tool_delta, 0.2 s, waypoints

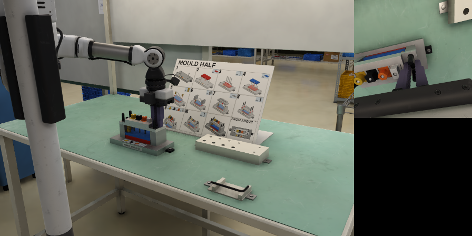R -73 359 1083, 1 100 0, 81 -1 -58, 12. Base. Camera 452, -1 30 95, 100 2 0

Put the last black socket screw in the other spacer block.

R499502477500500501504 B500500500
